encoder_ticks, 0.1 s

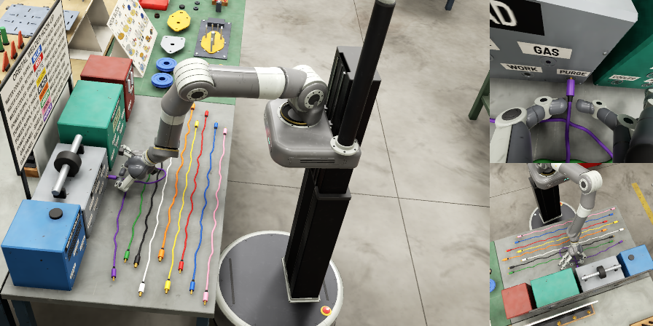R joints -20 70 -22 110 16 -39 119, 672 -67 34, 63 -21 -75, -16 -98 14, 14, tips 0 -20 158, 30 125 156, 0 18 160, -30 125 156. Torso joints 921. Base. Camera 465 1417 1490, -13 -73 -67, -99 8 9
1816,2842,1795,3299,2225,1609,3405,14,0,-20,158,30,125,156,0,18,160,-30,125,156,921,0,0,2048

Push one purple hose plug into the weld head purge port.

1816,2842,1794,3299,2226,1610,3404,9,0,-16,158,30,125,157,0,14,160,-30,125,156,921,0,0,2048
